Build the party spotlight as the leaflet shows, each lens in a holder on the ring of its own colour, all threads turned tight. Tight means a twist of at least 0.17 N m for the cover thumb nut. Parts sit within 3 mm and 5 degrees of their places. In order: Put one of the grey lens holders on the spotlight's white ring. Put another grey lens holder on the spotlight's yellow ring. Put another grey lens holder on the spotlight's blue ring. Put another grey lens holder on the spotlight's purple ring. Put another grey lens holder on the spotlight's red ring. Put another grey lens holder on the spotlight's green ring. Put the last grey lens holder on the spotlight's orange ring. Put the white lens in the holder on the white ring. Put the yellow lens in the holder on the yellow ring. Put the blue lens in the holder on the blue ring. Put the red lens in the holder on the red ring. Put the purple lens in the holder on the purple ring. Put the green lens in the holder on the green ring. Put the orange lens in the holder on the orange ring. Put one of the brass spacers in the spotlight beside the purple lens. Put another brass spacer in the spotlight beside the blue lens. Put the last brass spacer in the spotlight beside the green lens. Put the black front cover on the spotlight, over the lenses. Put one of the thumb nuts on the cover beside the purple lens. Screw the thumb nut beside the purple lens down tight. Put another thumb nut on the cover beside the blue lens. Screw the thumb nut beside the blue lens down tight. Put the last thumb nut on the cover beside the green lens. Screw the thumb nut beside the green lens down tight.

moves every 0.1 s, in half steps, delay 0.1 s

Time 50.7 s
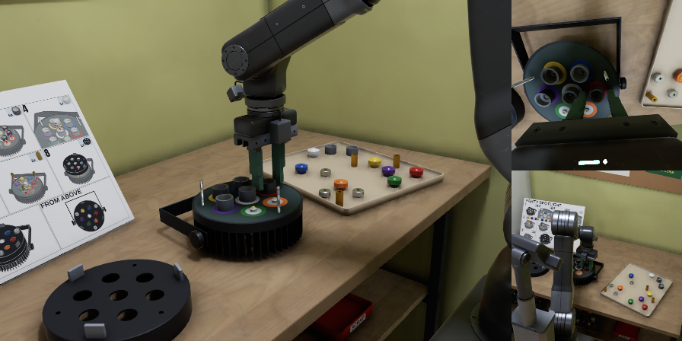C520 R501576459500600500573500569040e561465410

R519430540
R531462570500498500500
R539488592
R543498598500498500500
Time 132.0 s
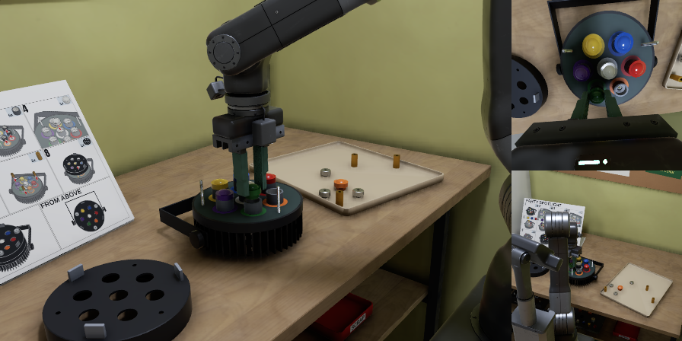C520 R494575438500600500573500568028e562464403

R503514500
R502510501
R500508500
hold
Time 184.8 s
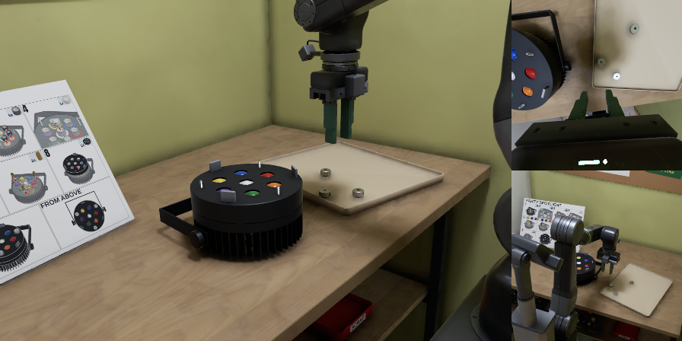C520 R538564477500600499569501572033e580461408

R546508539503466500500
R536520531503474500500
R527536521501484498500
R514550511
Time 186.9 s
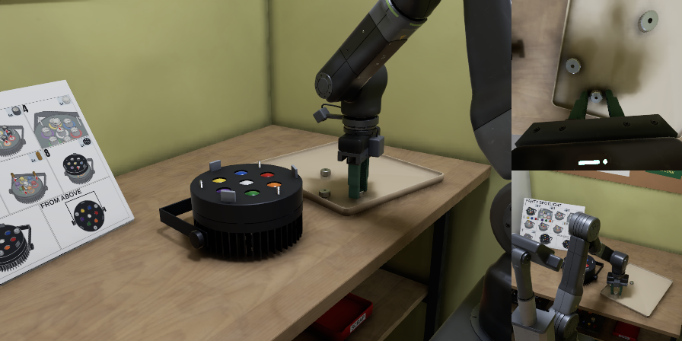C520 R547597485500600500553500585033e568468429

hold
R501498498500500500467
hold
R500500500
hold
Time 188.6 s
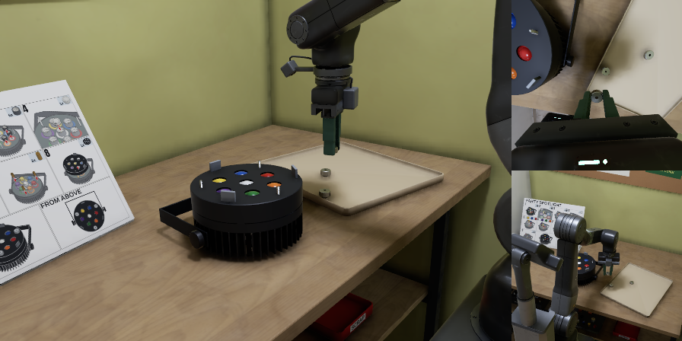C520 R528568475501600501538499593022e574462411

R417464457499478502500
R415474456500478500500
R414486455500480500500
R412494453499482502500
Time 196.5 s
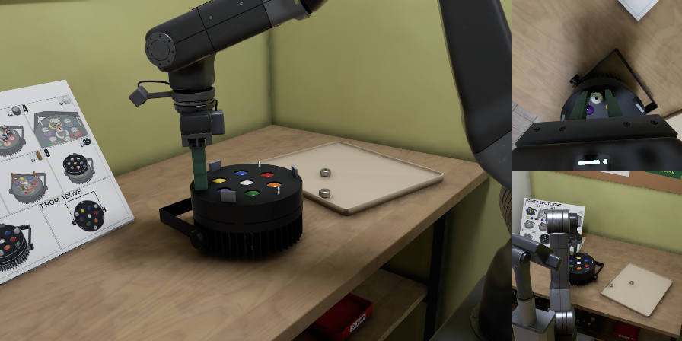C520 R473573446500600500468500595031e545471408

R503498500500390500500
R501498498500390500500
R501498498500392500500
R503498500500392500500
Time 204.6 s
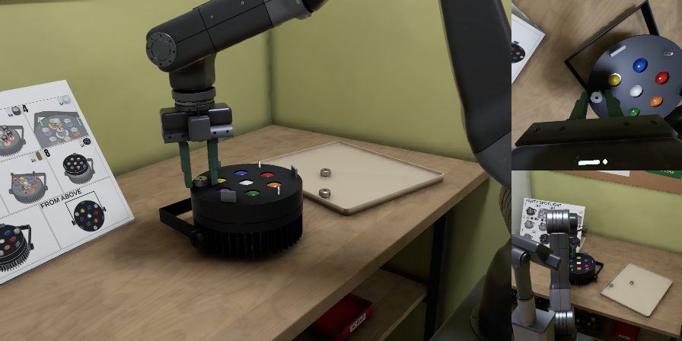C520 R473573446500600500589500545031e545471408

R503498500500392500500
R502498501501392498500
R502498501501392498500
R501500498500392500500
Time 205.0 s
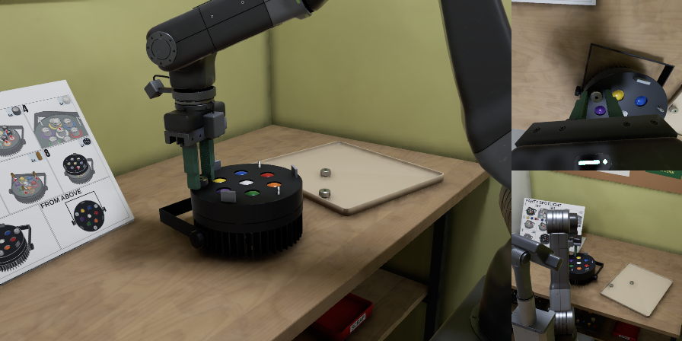C520 R473573446500600501528499596031e545471408

R501498498500392500500
R503498500500392500500
R503498500500392500500
R503498500500392500500
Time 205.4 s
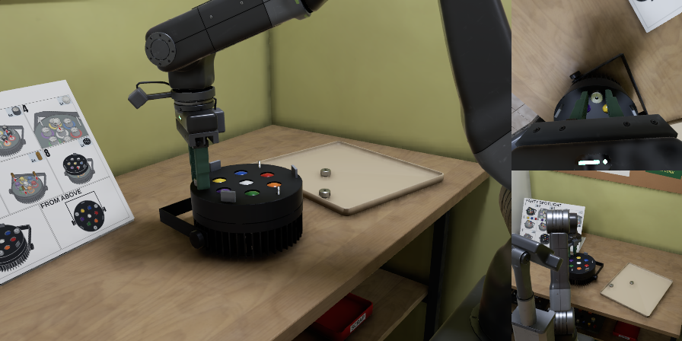C520 R473573446500600500449500586031e545471408

R503498500500392500500
R503498500500392500500
R503498500500392500500
R503498500500392500500
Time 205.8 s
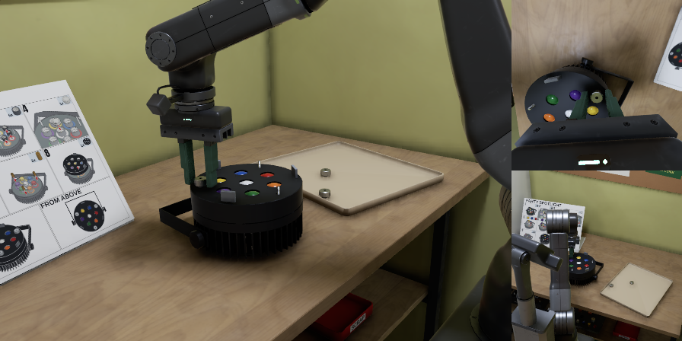C520 R473573446500600500402500521031e545471408

R503500500500392500500
R503500500500392500500
R501498498500392500500
R501498498500392500500
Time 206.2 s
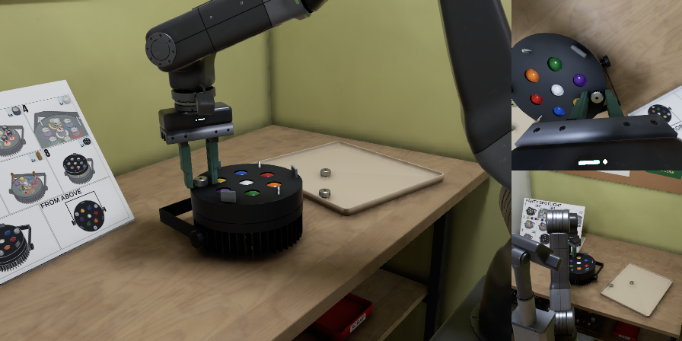C520 R473573446500600500418500443031e545471408

R503498500500416500500
R503498500500460500500
hold
hold
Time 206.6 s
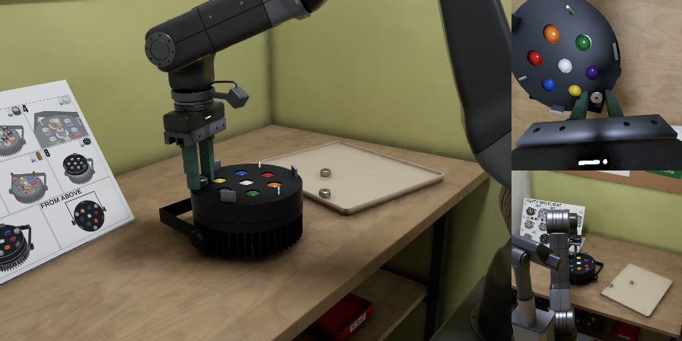C520 R473573446501600500454501411031e545471408

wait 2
R502500501
hold
R503500500
hold
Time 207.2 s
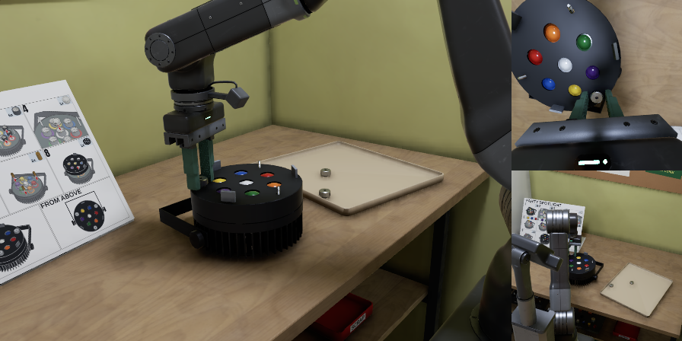C520 R473573446501600500454501411031e545471408

hold
hold
R503498500500500500469
hold
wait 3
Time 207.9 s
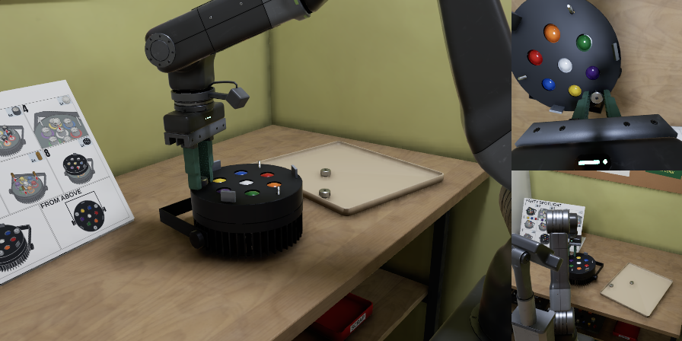C520 R473573446501600500454501411022e545471408

hold
R502498501500522500500
R502498501502564501500
R502498501502594501500
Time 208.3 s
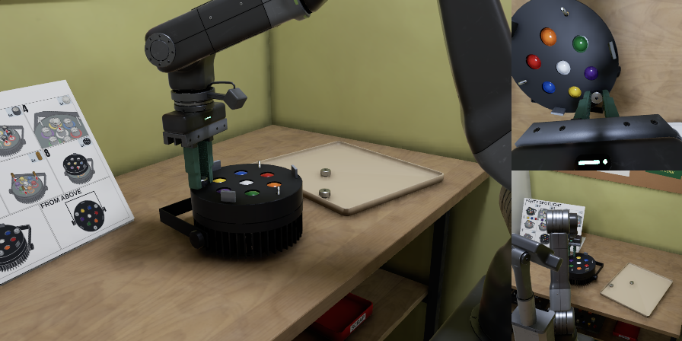C520 R473573446500600500436500424021e545471408

R503498500502604501500
R503498500502604501500
R503498500500602500500
R503498500500602500500
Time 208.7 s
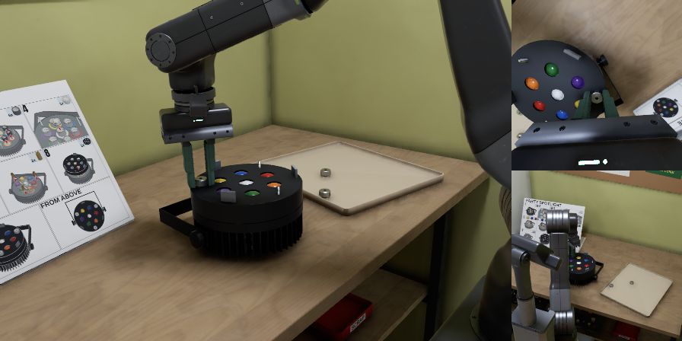C520 R473573446500600500400500491021e545471408

R502498501500604500500
R502498501500604500500
R503498500500604500500
R503498500502604501500
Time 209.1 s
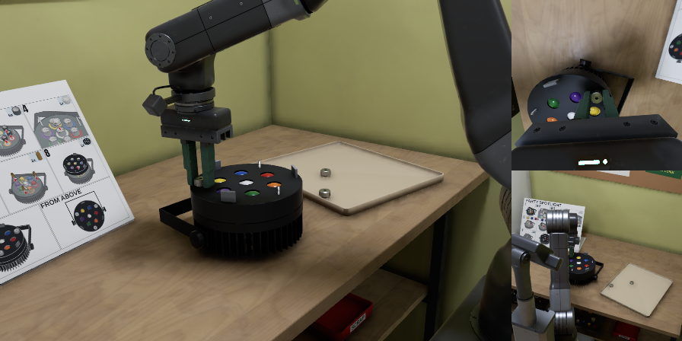C520 R473573446500600500424500565021e545471408

R503498500502604501500
R503498500500604500500
R503498500500602500500
R503498500502602501500
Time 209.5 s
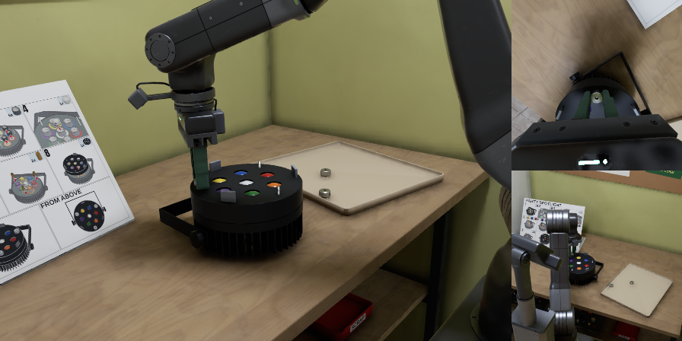C520 R473573446501600500491500600021e545471408

R503498500502604501500
R503498500502604501500
R503498500500604500500
R503498500500604500500
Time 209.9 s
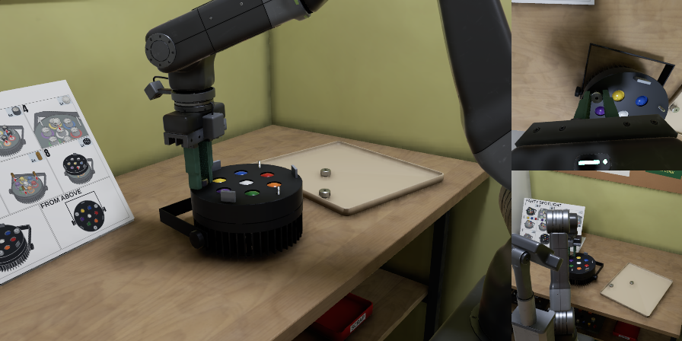C520 R473573446501600500565500576021e545471408

R503498500502604501500
R503498500502604501500
R503498500500602500500
R503498500500602500500
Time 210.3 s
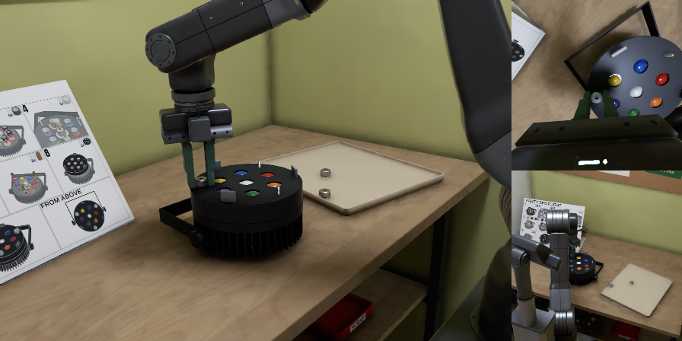C520 R473573446500600500600500508021e545471408

R503498500500604500500
R503498500502604501500
R503498500502604501500
R503498500500604500500
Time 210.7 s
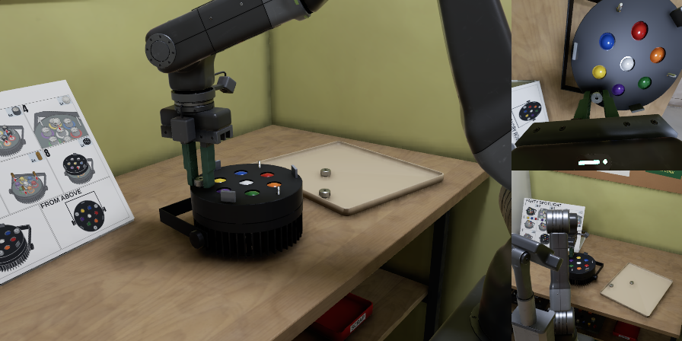C520 R473573446501600500576500435021e545471408

R503498500499604502500
R503498500502604501500
R503498500502604501500
R503498500502580501500
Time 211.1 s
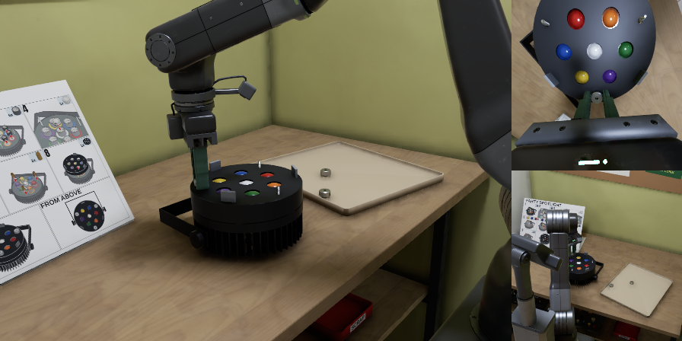C520 R473573446500600500507500400021e545471408

R503498500500538500500
hold
hold
R503498500500500500510
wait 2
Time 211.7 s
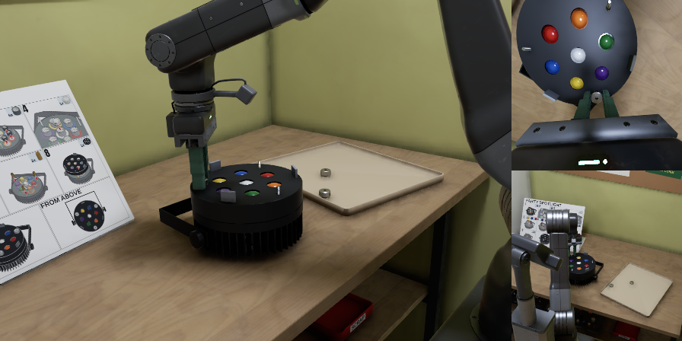C520 R473573446500600500490500400021e545471408

hold
hold
hold
R502498501500496500500
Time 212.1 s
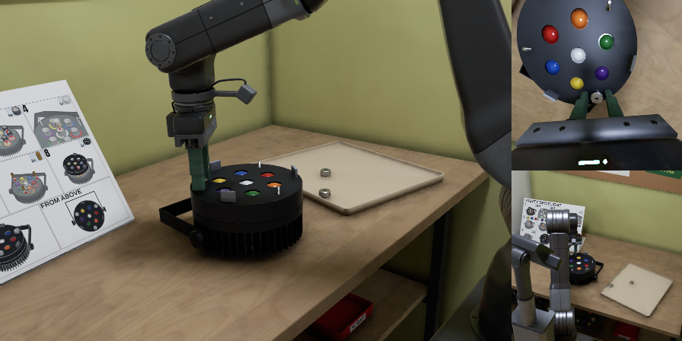C520 R473573446500600500490500400031e545471408

R502498501500484500500
R501500498500466500500
R501500498500434500500
R503498500500406500500
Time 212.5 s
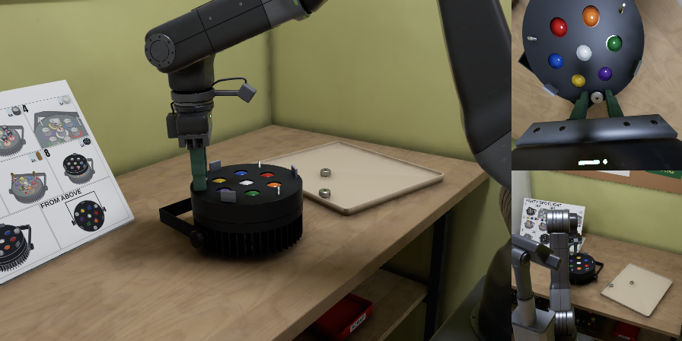C520 R473574446501600500519500402031e545471408

R503498500499394502500
R503498500499392502500
R503498500500392500500
R503498500500392500500
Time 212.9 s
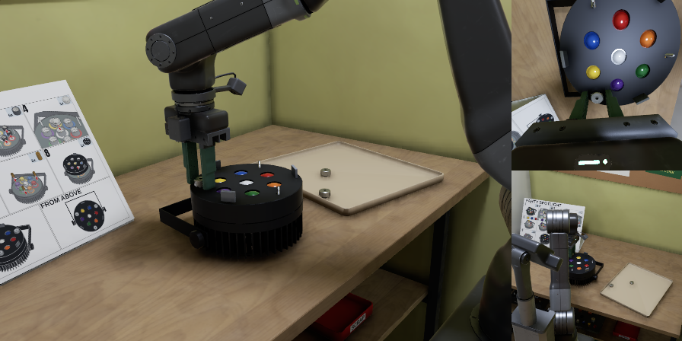C520 R473573446500600500584500446031e545471408

R503498500500392500500
R503498500500392500500
R501498498500392500500
R501498498500392500500
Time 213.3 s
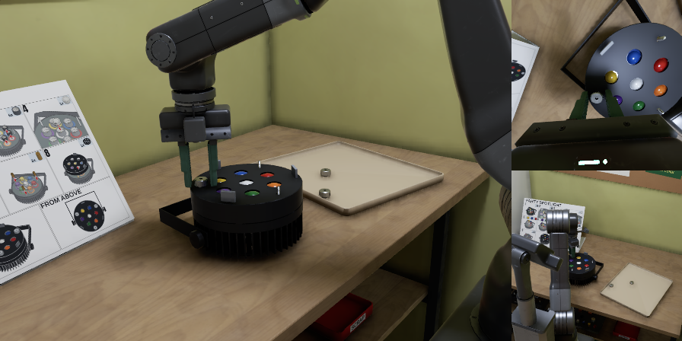C520 R473573446500600500597500525031e545471408

R503500500500392500500
R503500500500392500500
R503498500500390500500
R503498500500390500500
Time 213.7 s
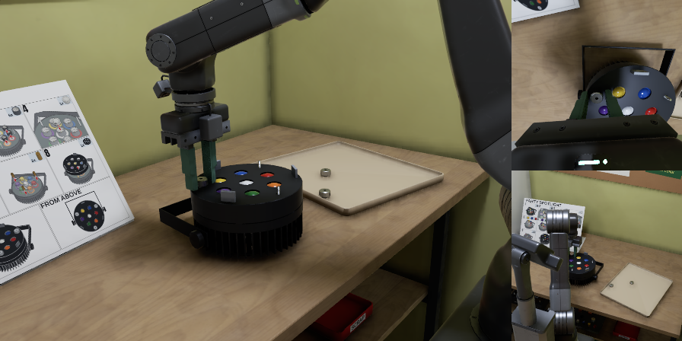C520 R473574446500600500547500588031e545471408

R503498500500392500500
R503498500500392500500
R503498500500392500500
R502498501500392500500
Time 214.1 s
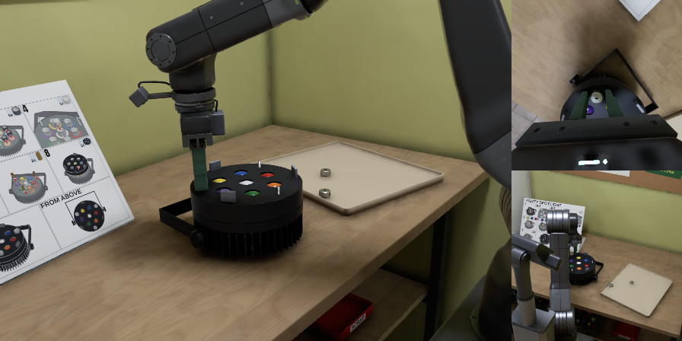C520 R473573446500600500467500594031e545471408

R502498501500392500500
R501498498502392501500
R501498498502392501500
R503498500500392500500
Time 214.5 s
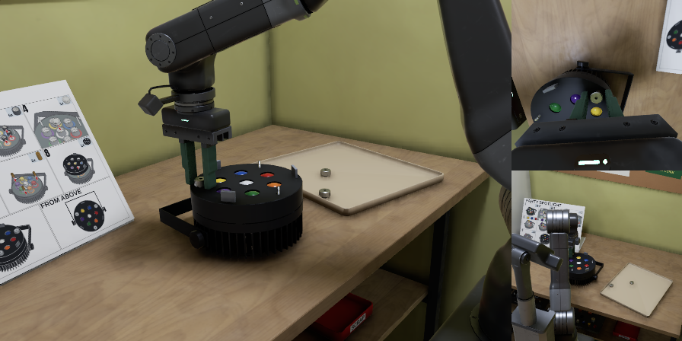C520 R473573446500600500408500540031e545471408

R503500500500392500500
R503500500500392500500
R503498500500392500500
R503498500500392500500
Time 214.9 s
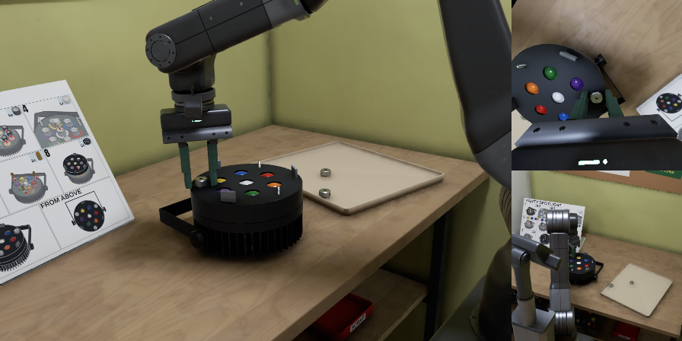C520 R473574446500600500408500460031e545471408

R503498500500392500500
R503498500500398500500
R503498500500436500500
hold
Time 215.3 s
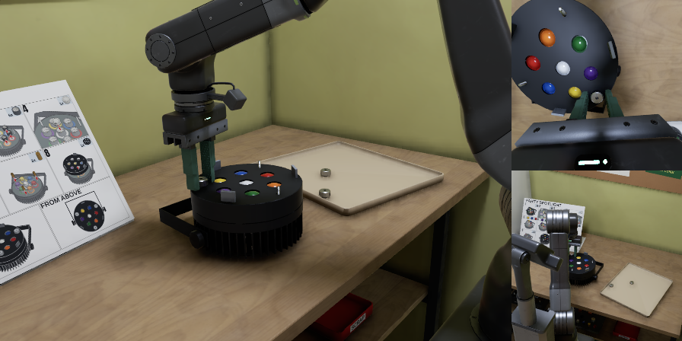C520 R473573446500600500454500411031e545471408

hold
hold
R501498498500500500469
hold
hold
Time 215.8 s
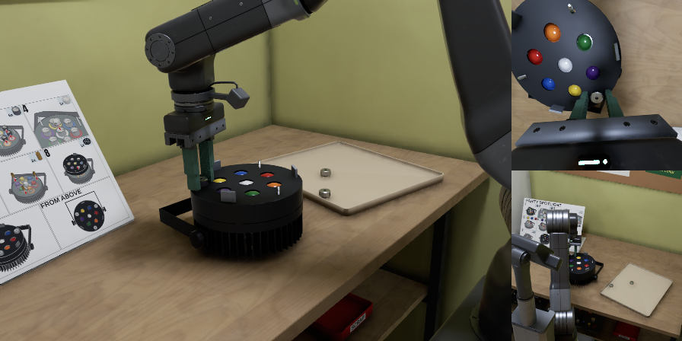C520 R473573446501600500455500411031e545471408

hold
hold
hold
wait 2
R503498500500524503500
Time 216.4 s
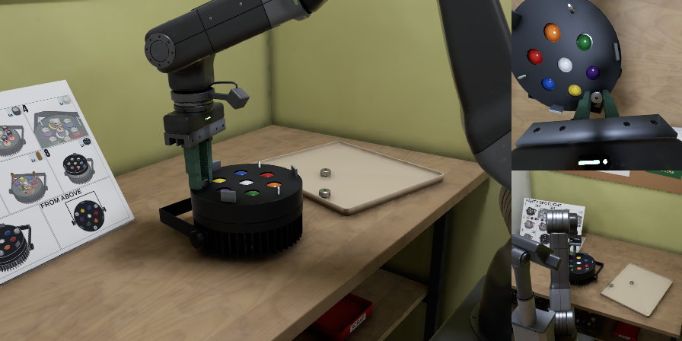C520 R473573446501600500455501411022e545471408

R503498500500566503500
R503498500500594500500
R503498500500602500500
R503498500500602500500
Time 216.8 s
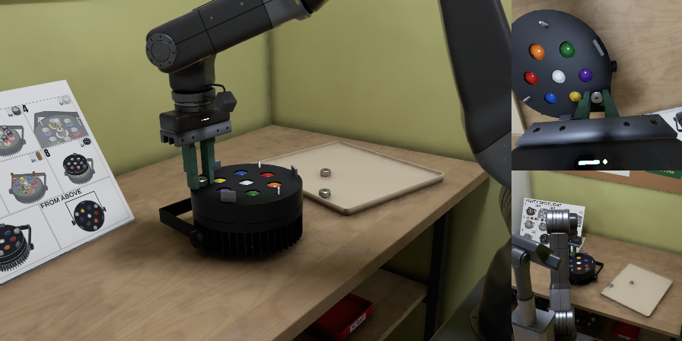C520 R473573446500600500416500445022e545471408

R503498500500602500500
R503498500500604500500
R503498500500604500500
R503498500500604500500
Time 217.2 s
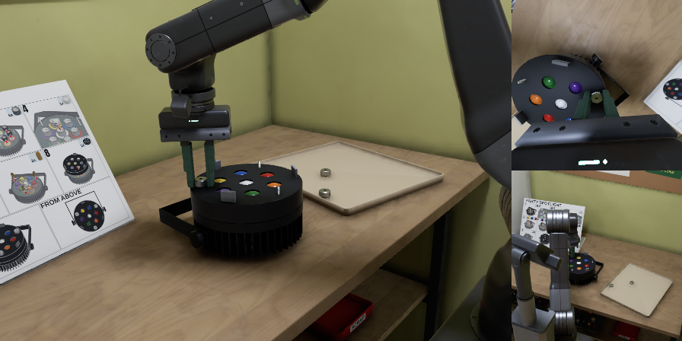C520 R473573446500600500402500520022e545471408

R503498500500604500500
R503498500502604501500
R503498500502604501500
R503498500500602500500
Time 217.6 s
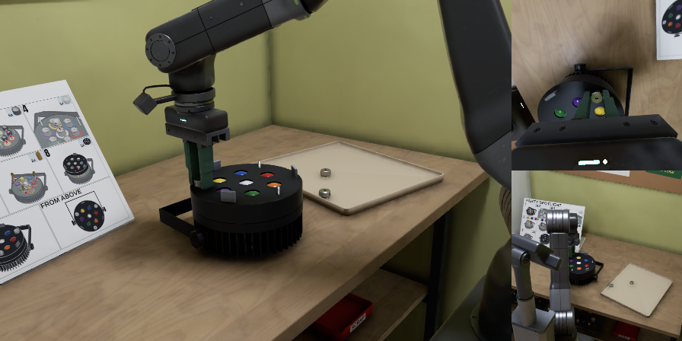C520 R473573446500600500445500584022e545471408

R502498501500602500500
R502498501502604501500
R502498501502604501500
R502498501502604501500
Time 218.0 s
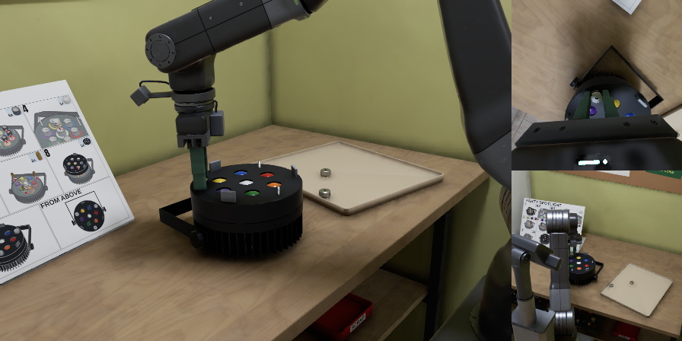C520 R473574446500600500520500598022e545471408

R502498501502604501500
R502498501502604501500
R502498501502602501500
R502498501502602501500
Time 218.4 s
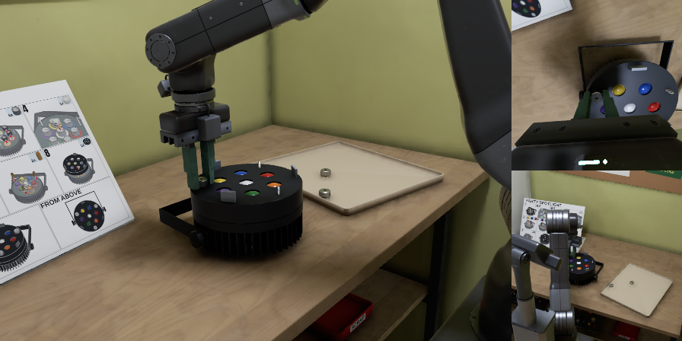C520 R473574446500600500584500555022e545471408

R502498501502604501500
R502498501502604501500
R502498501500604500500
R502498501500604500500
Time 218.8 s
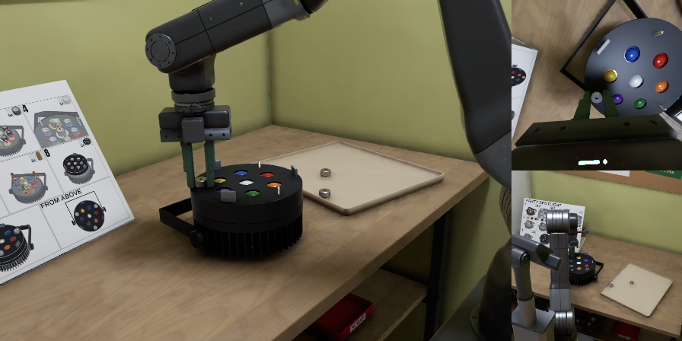C520 R473574446500600500598500480022e545471408

R502498501502604501500
R502498501502604501500
R502498501502602501500
R503498500502602501500
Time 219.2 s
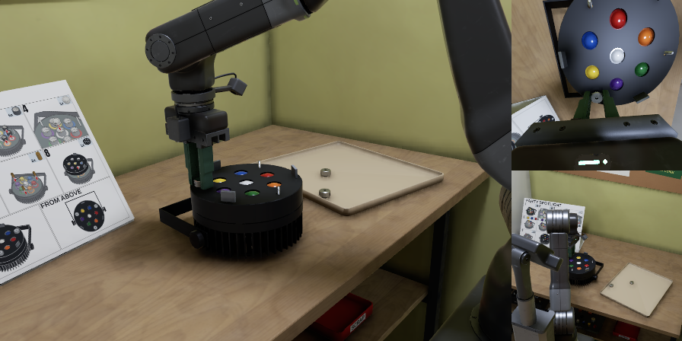C520 R473574446500600500554500416022e545471408

R503498500502604501500
R503498500502580501500
R503498500500538500500
hold
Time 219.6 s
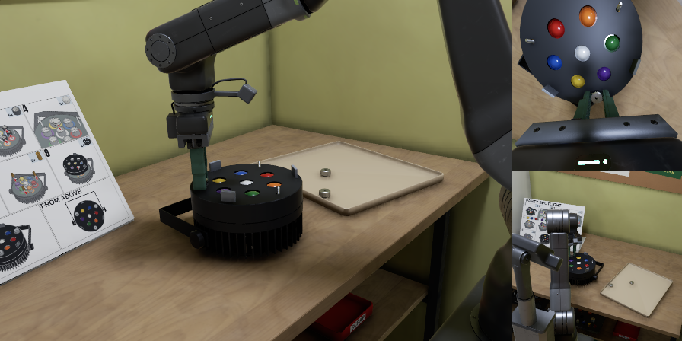C520 R473574446500600500493500400022e545471408

hold
R503498500500500500510
hold
hold
hold
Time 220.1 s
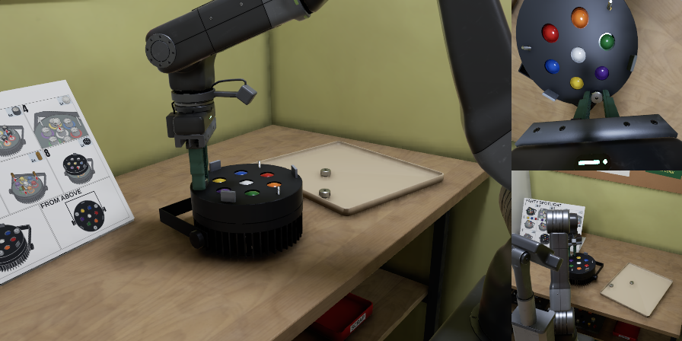C520 R473574446500600500492500400032e545471408

R503498500500498500500
R503498500500484500500
R502498501500466500500
R502498501500434500500
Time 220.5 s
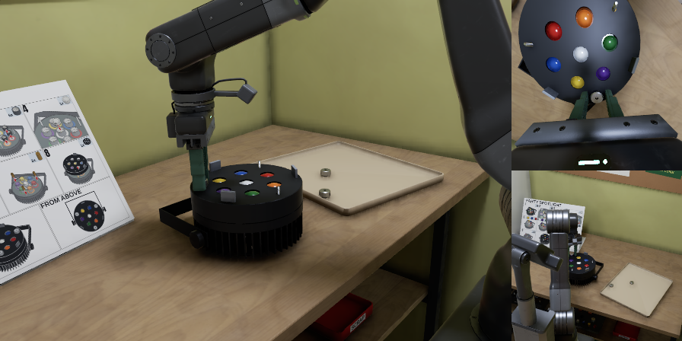C520 R473573446500600500504500400032e545471408

R503500500500406500500
R501500498500394500500
R501498498500392500500
R503498500500392500500
